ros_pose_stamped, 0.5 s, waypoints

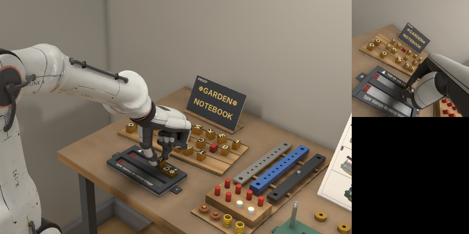R 540 67 57, 4 0 -100, 100 -6 4, 8, tips 21 44 176, 22 84 178, 10 63 89, -14 60 79, -31 60 72. Base. Camera -347 -662 870, 68 52 -52, 62 -78 3
pose: {position: {x: 0.5404, y: 0.0671, z: 0.0569}, orientation: {x: 0.728, y: 0.685, z: 0.014, w: 0.012}}
gripper: {position: 0.0079}
thumb: {thumb_x: 0.0214, thumb_y: 0.0445, thumb_z: 0.1765}
index: {index_x: 0.0222, index_y: 0.0844, index_z: 0.1780}
middle: {middle_x: 0.0095, middle_y: 0.0630, middle_z: 0.0890}
ring: {ring_x: -0.0142, ring_y: 0.0601, ring_z: 0.0795}
little: {little_x: -0.0313, little_y: 0.0595, little_z: 0.0724}
base: {forward: 0.0000, left: 0.0000, turn_left: 0.000}

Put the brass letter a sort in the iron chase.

pose: {position: {x: 0.5400, y: 0.0673, z: 0.0437}, orientation: {x: 0.728, y: 0.685, z: 0.014, w: 0.012}}
gripper: {position: 0.0000}
thumb: {thumb_x: 0.0230, thumb_y: 0.0563, thumb_z: 0.1736}
index: {index_x: 0.0237, index_y: 0.0727, index_z: 0.1742}
middle: {middle_x: 0.0094, middle_y: 0.0624, middle_z: 0.0896}
ring: {ring_x: -0.0144, ring_y: 0.0604, ring_z: 0.0791}
little: {little_x: -0.0303, little_y: 0.0586, little_z: 0.0728}
